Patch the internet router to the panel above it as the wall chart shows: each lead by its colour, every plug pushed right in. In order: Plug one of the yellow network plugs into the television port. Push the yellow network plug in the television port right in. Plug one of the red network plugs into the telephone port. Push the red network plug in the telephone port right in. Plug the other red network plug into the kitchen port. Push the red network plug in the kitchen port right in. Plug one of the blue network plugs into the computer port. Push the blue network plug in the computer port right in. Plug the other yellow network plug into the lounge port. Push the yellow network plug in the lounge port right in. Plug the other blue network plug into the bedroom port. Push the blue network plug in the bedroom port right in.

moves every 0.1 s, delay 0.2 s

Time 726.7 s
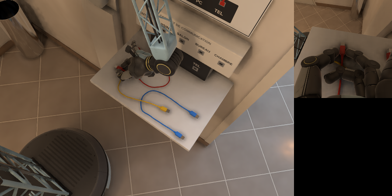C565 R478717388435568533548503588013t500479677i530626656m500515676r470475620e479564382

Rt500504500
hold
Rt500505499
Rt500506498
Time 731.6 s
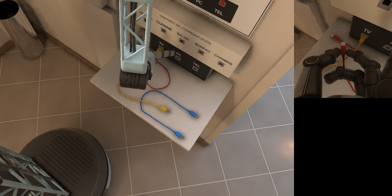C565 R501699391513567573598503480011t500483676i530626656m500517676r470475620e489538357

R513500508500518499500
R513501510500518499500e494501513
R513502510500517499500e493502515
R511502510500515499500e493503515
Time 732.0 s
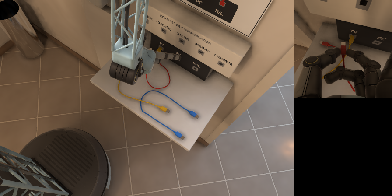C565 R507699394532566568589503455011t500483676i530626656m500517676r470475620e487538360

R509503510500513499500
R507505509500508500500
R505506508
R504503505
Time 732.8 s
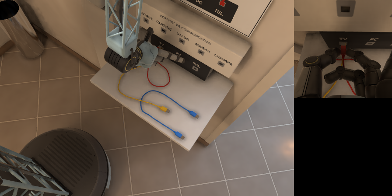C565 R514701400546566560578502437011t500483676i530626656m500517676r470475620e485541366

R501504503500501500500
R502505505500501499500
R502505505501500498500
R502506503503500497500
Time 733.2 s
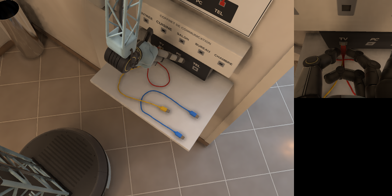C565 R514703401547566559577502437011t500483676i530627655m500517676r470475620e485542367

R503506503505500497500
hold
R501502501
hold
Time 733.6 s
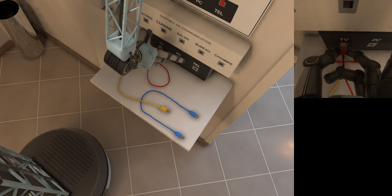C565 R515705402549561562577502437010t500483676i530627655m500517676r470475620e487547366

hold
Rt500505501i500502498
hold
hold
Rt500507500
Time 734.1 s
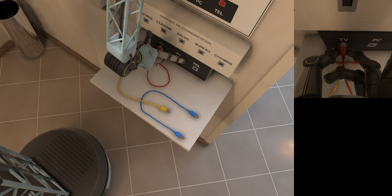C565 R515705402549561562577502437010t500483676i530627654m500517676r470475620e487547366

Rt500509498
Rt500512496
hold
hold
hold
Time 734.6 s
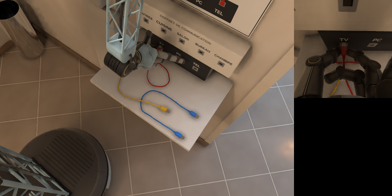C565 R515705402549561562577502437010t500486678i530629653m500519676r470475620e487547366

R502499499
R505492492499500501500
R509485484497500502500
R520485473495500503500e502475485
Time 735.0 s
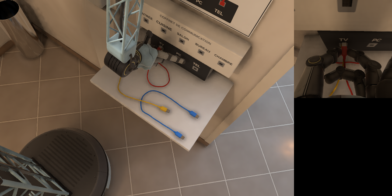C565 R516704401549561562577502437010t500486677i530629653m500520676r470475620e487546365

R531490466494500504500e505479479
R538497465494500504500e508487475
R542502466495500503500e510494474
R541507468495500503500e511501474
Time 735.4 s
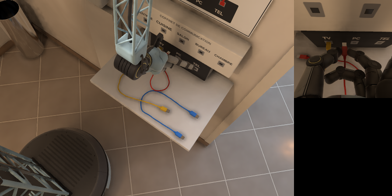C565 R527699387546568557577501436010t500487677i530629653m500520677r470475620e489537356

R541510470495500503500e511505475
R535512477e510510480
R528512486498500501500e508513486
R518510495e505511493
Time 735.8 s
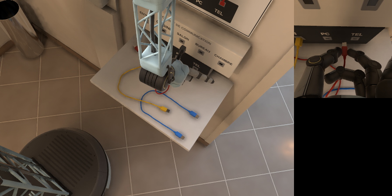C565 R544704374543573553577501437010t500487677i530629653m500520677r470475620e493540345

R509508499e502508499
R503504501
hold
hold
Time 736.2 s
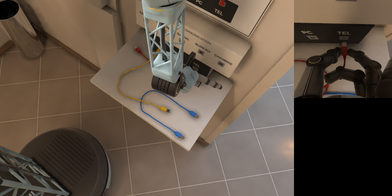C565 R549707373542574552577501437010t500487677i530629653m500520677r470475620e495544343

hold
hold
hold
hold
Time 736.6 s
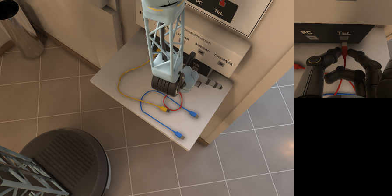C565 R549707373543574552577501436010t500487677i530629653m500520677r470475620e495543343

hold
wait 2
R501499504500502498500
R503498507500503497500
R502498507499502498500
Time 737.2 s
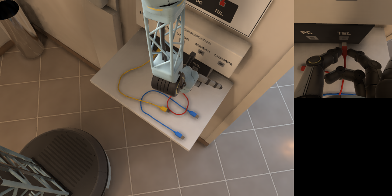C565 R549707373543574552577500436010t500487677i530629653m500520677r470475620e494543345

R502499504
R502501503
R502502502
R502501503
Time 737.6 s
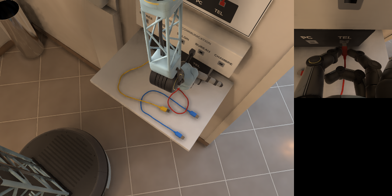C565 R551707375546573550575498434010t500487677i530629653m500520677r470475620e494544347

R502500503
R503499504
R503499505
hold
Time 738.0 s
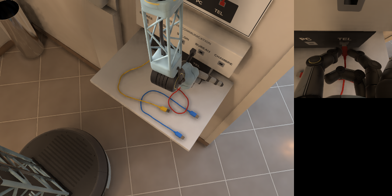C565 R551707376546573550575498434010t500487677i530629653m500520677r470475620e494544347

R502500503
hold
hold
Rt500494500m500504500
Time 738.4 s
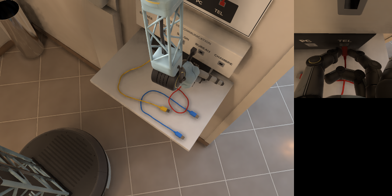C565 R552707377546573550575498434010t500487677i530629653m500521677r470475620e493544348

Rt500496499m500503499
Rt500496499m500503499
Rt500495499m500504500
R499500499t500497500m500504501
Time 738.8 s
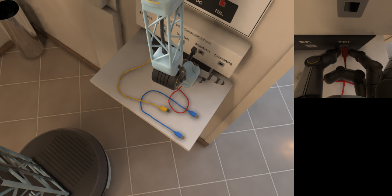C565 R552707378546573550575498434016t500484676i530629653m500523676r470475620e493544348

Rm500502501
Rm500501501
Rm500500501
Rm500500501
hold
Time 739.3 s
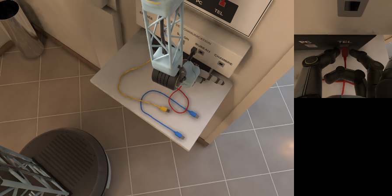C565 R552707377546573550575498434022t500481676i530629653m500527678r470475620e493544348

hold
Rt500501500i500498502
R499500499501500499500
R497499493505499498500
R495499487508497498500
R495499488508497498500
R497500492507498498500
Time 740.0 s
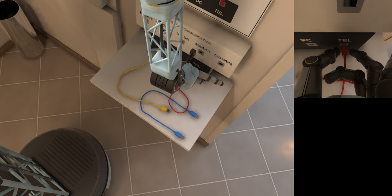C565 R551706375547569555576500436021t500481676i530627655m500526678r470475620e495546343

R498501496506498499500
R498503496504498499500
R499502496503499499500
hold
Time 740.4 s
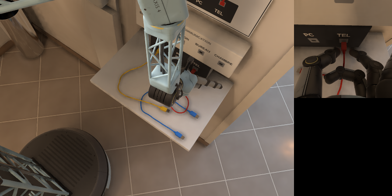C565 R550707373547563562578503438021t500482676i530627655m500526678r470475620e497550337

hold
R500500501
Rt500510498m500492501
Rm500484495
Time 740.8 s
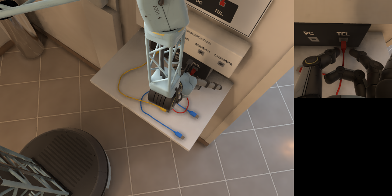C565 R550707372547562563579504438021t500482676i530627655m500526678r470475620e498550335

Rm500484495
Rt500507498m500484494
Rt500508497m500485493
Rt500510496m500485493
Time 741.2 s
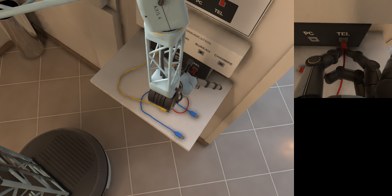C565 R550707372547562563579504438002t500489675i530627655m500514675r470475620e498550335

Rt500512494
Rt500511494
Rt500506496
hold
hold
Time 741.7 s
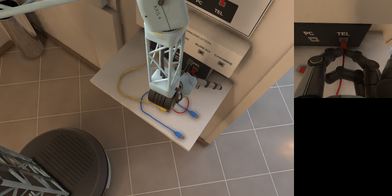C565 R550707372547562563579504438001t500489675i530627655m500513674r470474620e498551336

R502500503
R504500507
R505499509
R506499509500500500500
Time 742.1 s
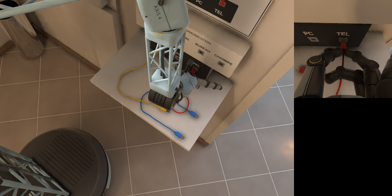C565 R550707373547562563579504438001t500487674i530627655m500512674r470474620e498551336

R506499508
hold
R501500502
R498499499e499499503
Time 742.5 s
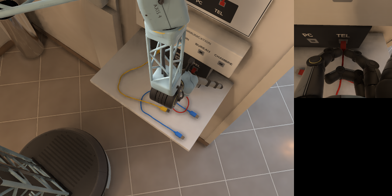C565 R551707374546563563579504438001t500487674i530627655m500511674r470474620e498550336

R499500499
R500500500
hold
hold
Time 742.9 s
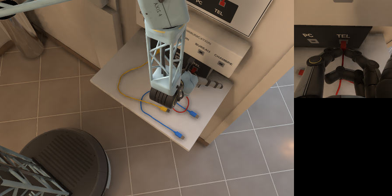C565 R551707374547562563579504438001t500487674i530627655m500512674r470474620e498551337

Rt500488500m500507498
hold
hold
Rm500512502
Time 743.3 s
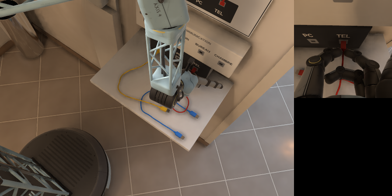C565 R551707374547562563579504438010t500481674i530627655m500514672r470474620e498551337

Rt500497500m500506504
Rm500501503
Rm500498503
Rm500499503
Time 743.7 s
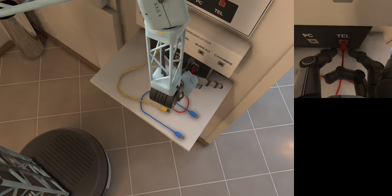C565 R551707374547562563579504438026t500474676i530627655m500523675r470474620e498551337

hold
hold
Rt500499501i500493506m500498500
Ri500485512m500498500
hold
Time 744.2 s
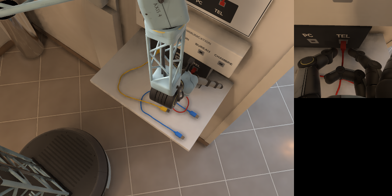C565 R551707374547562563579504438024t500475674i530625657m500522678r470474620e498551337

Rt500499501i500493506
hold
Ri500502498
Ri500497502
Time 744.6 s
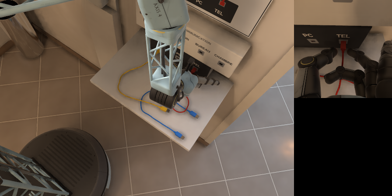C565 R551707374547562563579504438024t500473676i530609669m500521678r470474620e498551337

Ri500493504
Ri500492504
Ri500495502
Ri500495502
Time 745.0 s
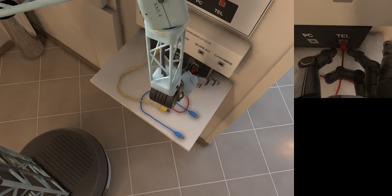C565 R551707374547562563579504438024t500473676i530604672m500521678r470474620e498551337

Ri500493503
R499499499500499500500i500492503
R494493494500495500500i500493502
R488488488500491500500i500494502
R485487486500487500500i500493502
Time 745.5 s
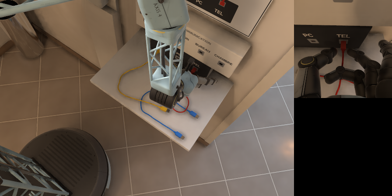C565 R550707373546562564579504439024t500473676i530595676m500521678r470475620e498550336

R483489488500483500500i500493502
R484491491500481500500i500494501
R486494493501481501500i500494501
R487496495501481501500i500495500
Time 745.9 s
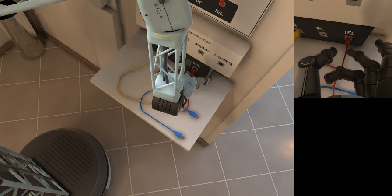C565 R543702368532562571590503457024t500473676i530587678m500521678r470474620e498546331

R487498496500481501500i500494500
R488499499500481501500i500494500
R489500500500481500500i500493500
R490500501500481500500i500493500
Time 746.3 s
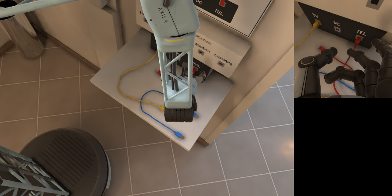C565 R537700366511562577598503483024t500473676i530580678m500521678r470474620e498547331

R491501502500481501500i500493500
R492503503500481501500i500493500
R493504504500481500500i500494500
R494505505500481500500
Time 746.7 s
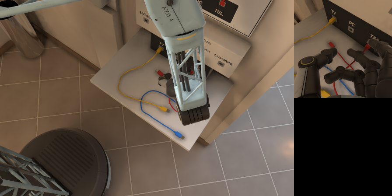C565 R532700367489562577599503511024t500473676i530571678m500521678r470475620e498552335

R494507507500482501500
R494508508500482501500
R495510508501482500500
R496512507501485500500
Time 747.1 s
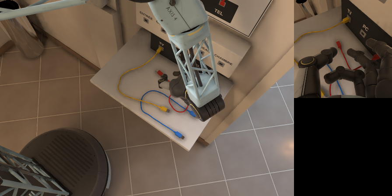C565 R529703369468562571592504538024t500473676i530567678m500521678r470475620e498560341

R497512505500489500500
R498508503
hold
R500500500500500500500
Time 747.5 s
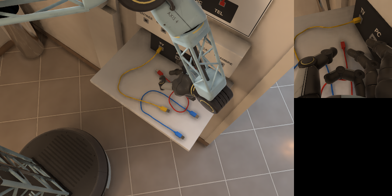C565 R527708372454562564583504556024t500473676i530567678m500521678r470475620e497569344

hold
hold
R492505513
R485510525
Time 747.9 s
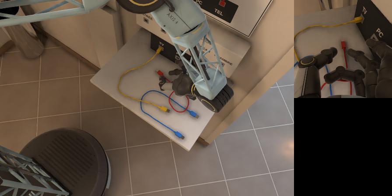C565 R527708372454562564583504556024t500473676i530567678m500521678r470475620e497569344

R487516522
R494519511
R498516503
R499511501
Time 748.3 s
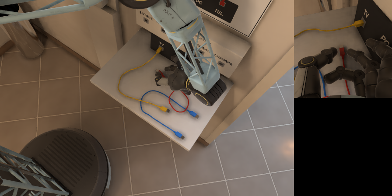C565 R523713380454562563583504556024t500473676i530567678m500521678r470475620e495573349

R499505501
hold
hold
R499503500
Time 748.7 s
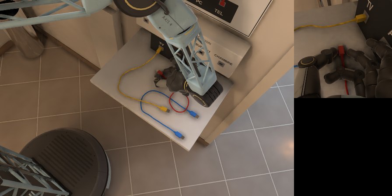C565 R523717380454562564583504556024t500473676i530567678m500520678r470474620e495576349

R499504500m500500501
hold
Rt500501500m500500501
hold
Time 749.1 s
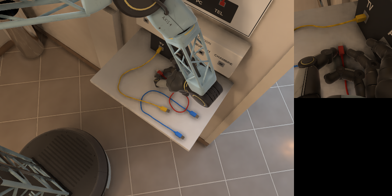C565 R523717380454562564583503556023t500473676i530567678m500520678r470474620e495576349

Rt500502500m500501501
R498504500499499500500
R498500500499498500500t500503499m500502501
R497497501499497500500
Rt500499500m500501500
R498500501m500500499
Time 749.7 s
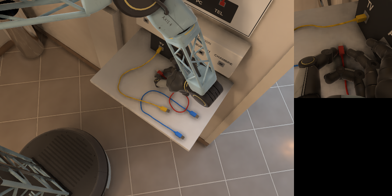C565 R523717380454562563582503557023t500474676i530567678m500521678r470475620e495575350

hold
Rm500499500
hold
hold
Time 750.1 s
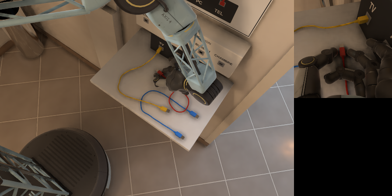C565 R522717381453562562581504558024t500474676i530567678m500521678r470475620e495575350

Rt500502501m500495498
hold
Rm500495498
Rt500503501m500495499
Rt500504500m500495498
